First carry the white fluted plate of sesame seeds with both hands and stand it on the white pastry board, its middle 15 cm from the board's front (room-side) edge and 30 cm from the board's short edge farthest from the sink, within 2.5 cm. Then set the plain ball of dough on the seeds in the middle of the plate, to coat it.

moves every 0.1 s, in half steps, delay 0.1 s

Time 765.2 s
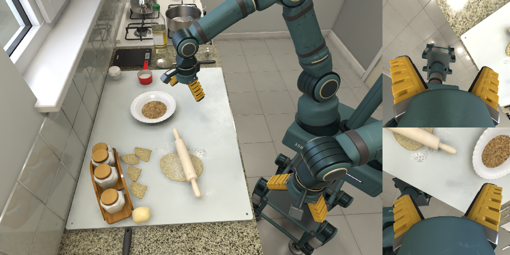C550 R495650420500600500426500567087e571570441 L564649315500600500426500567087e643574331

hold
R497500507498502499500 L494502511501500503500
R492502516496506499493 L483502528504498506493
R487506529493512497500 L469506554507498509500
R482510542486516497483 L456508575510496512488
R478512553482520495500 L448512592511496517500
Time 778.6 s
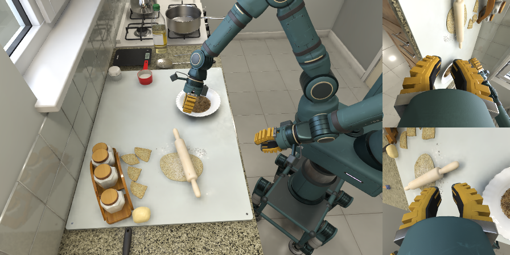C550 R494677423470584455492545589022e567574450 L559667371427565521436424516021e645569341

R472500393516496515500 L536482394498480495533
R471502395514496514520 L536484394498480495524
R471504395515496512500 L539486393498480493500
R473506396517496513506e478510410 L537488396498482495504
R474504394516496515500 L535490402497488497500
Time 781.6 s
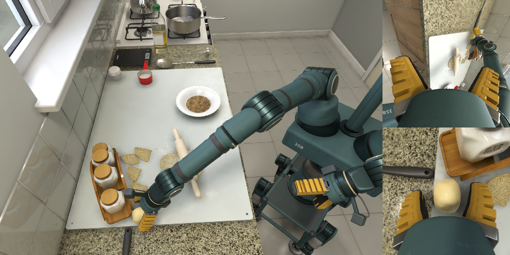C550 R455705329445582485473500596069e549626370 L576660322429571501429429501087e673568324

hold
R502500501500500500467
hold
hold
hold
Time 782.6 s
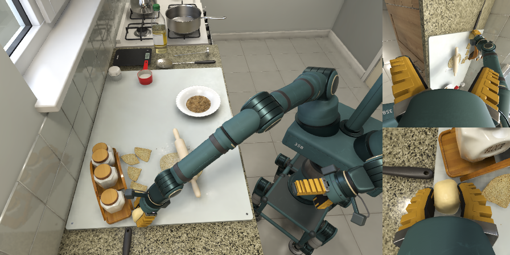C550 R455704329445582484473500596040e549625370 L576660322429571501429429501087e673568324

R503438510
R509426521
R512430530
R512450535
R508472524
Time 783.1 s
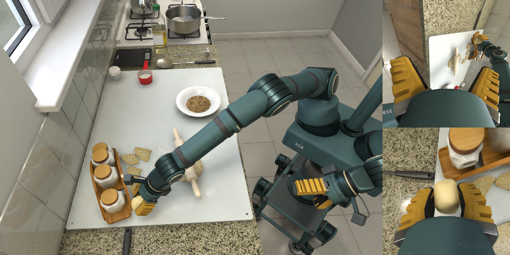C550 R457689334445582484473500596039e552613374 L576660322429571501429429501087e673568324

R503492508
hold
hold
R509492523500502500500
R517484545
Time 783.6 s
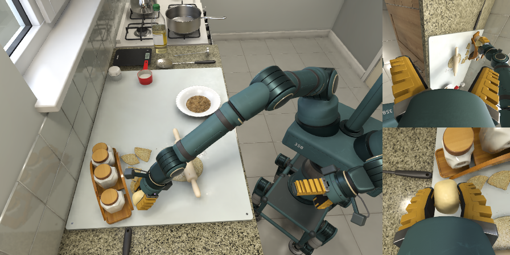C550 R458687336445582485473500596039e553608375 L576660322429571501429429501087e673568324

R525480569500504500500 L502500501
R532482585500506500500
R536484597500508500500
R538486602500508500500
R538488602501506498500
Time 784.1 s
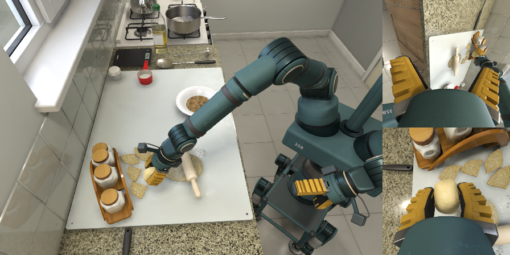C550 R466682357444582487478500598039e557593384 L576660322429571501429429501087e673568324

R537490604503506499500
R537492604502508501500
R539494600500506500500
R538496602501506498500
R538498602501508498500
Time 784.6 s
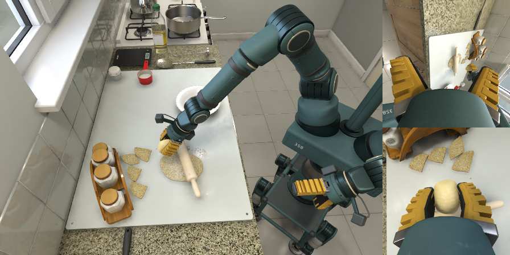C550 R477680385443582491484500599039e562580400 L577660322429571501429429501087e673568324

R538498602500508500500
R537498604500506500500
R537498604500506500500
R537502604501508498500
R538504602501508498500
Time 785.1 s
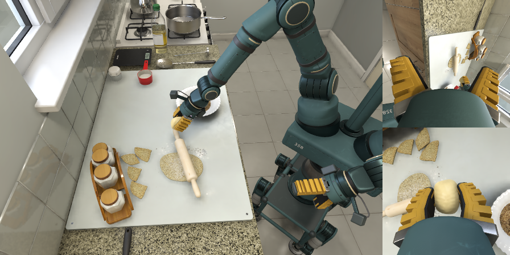C550 R487679412443582494490500600039e566573418 L576660322429571501429429501087e673568324

R538504602500506500500
R538506602500506500500
R539508605500508500500
R536512597
R535516594e509504550
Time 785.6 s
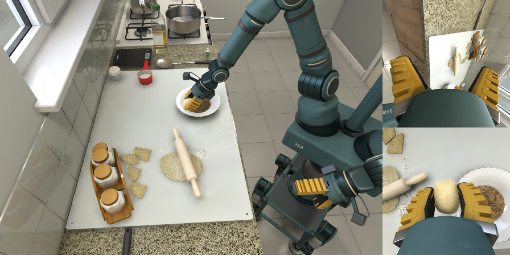C550 R499681442442582498497500600039e571570441 L577660322429571501429429501087e673568324

R535528594e497510537
R534542590
R526556572
R518566548
R507562522
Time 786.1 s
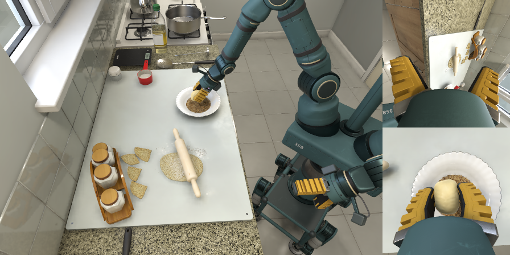C550 R506694462443582498497501600039e564576448 L577660322429571501429429501087e673568324

R503552510
R501534503
R502520501
R500510500
R500506500
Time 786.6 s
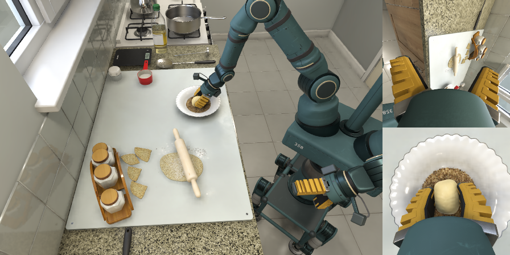C550 R507702464443582498497500600039e556582446 L577660322429571501429429501087e673568324

R500504500
R500504500
hold
R500502500
R500504500
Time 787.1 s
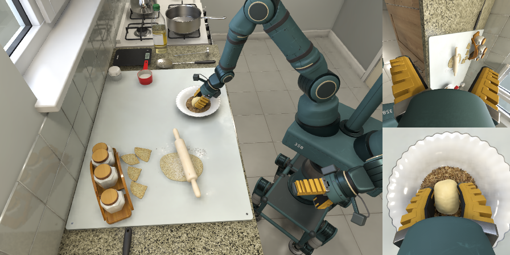C550 R507703464443582498497500600039e555583446 L577660322429571501429429501087e673568324

hold
R500504500
hold
hold
hold
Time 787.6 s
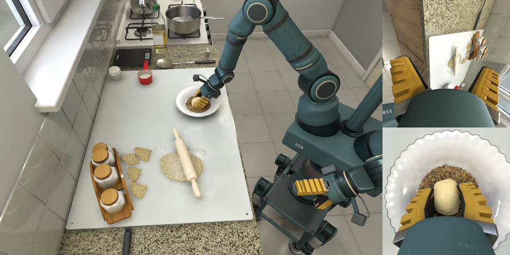C550 R507704464443582498497500600039e554584446 L577660322429571501429429501087e673568324

hold
hold
hold
hold
hold
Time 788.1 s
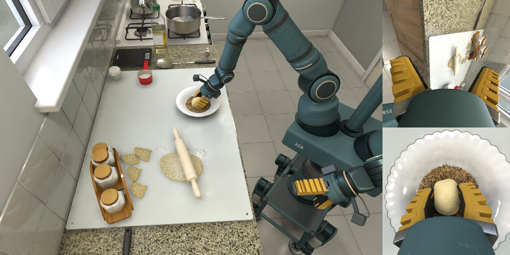C550 R507704464443582498497500600039e554584446 L577660322429571501429429501087e673568324

hold
hold
hold
hold
hold
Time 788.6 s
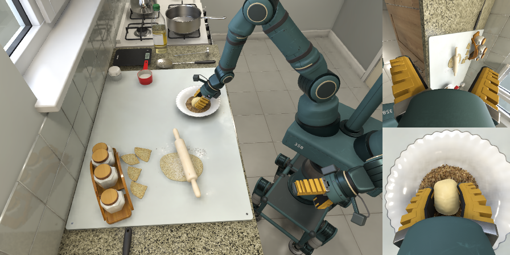C550 R507704464443582498497500600039e554584446 L577660322429571501429429501087e673568324

hold
hold
hold
hold
hold
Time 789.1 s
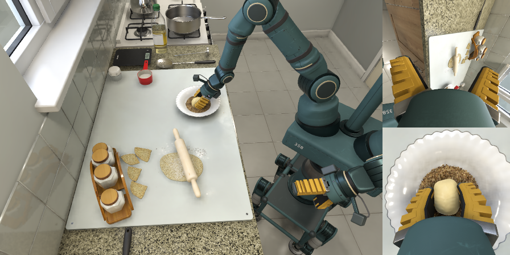C550 R507704464443582498497500600039e554584446 L577660322429571501429429501087e673568324

hold
hold
hold
hold
hold
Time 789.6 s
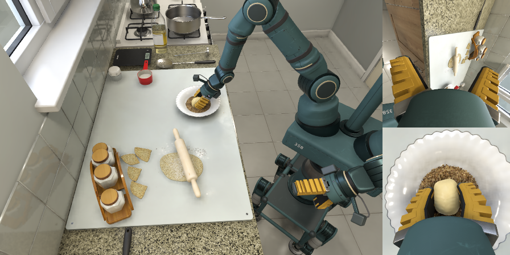C550 R507704464443582498497500600039e554584446 L577660322429571501429429501087e673568324

hold
hold
hold
hold
hold
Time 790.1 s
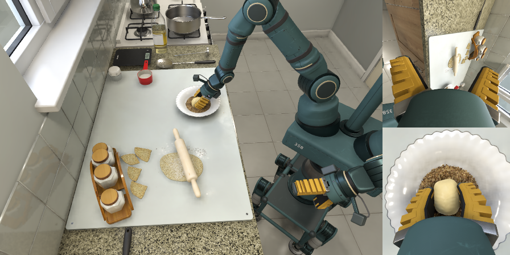C550 R507704464443582498497500600039e554584446 L577660322429571501429429501087e673568324

hold
hold
hold
hold
hold
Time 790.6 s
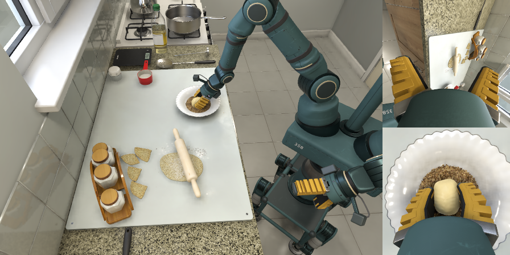C550 R507704464443582498497500600039e554584446 L577660322429571501429429501087e673568324

hold
hold
hold
hold
hold
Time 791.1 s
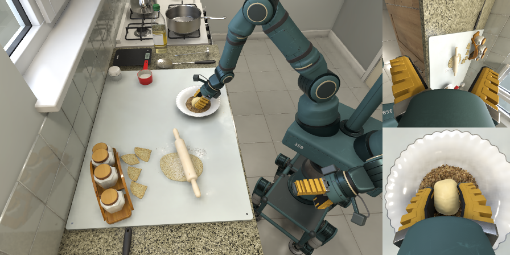C550 R507704464443582498497500600039e554584446 L577660322429571501429429501087e673568324

hold
hold
R500502500500500500518
hold
hold
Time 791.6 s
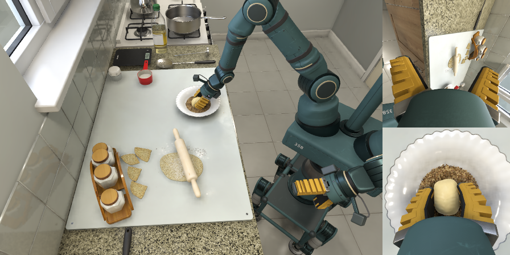C550 R507704464443582498497500600039e554584446 L577660322429571501429429501087e673568324

hold
hold
hold
R502494501
R504476500
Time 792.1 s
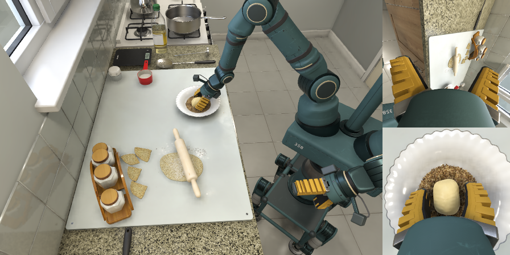C550 R507704464443582498497500600058e554584446 L577660322429571501429429501087e673568324

R509452499500500500512
R517426500
R525410501500500500529
R533404502
R536412501
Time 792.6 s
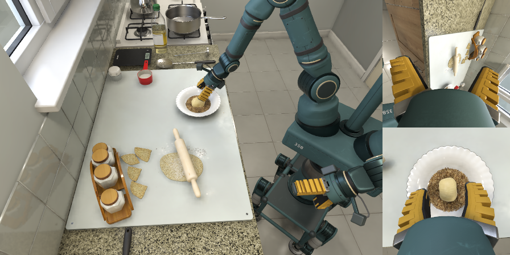C550 R511687464443582498497500600060e570572449 L577660322429571501429429501087e673568324

R533426502
R529452502
R515478501
hold
hold
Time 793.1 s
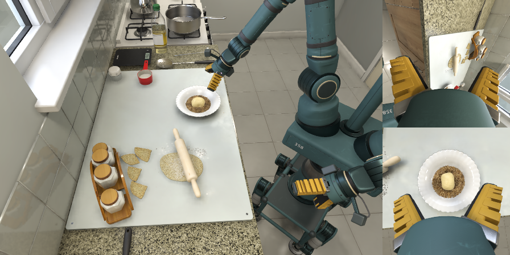C550 R518673464443582498497500600087e593563454 L577660322429571501429429501087e673568324

R500500500
hold
hold
hold
hold
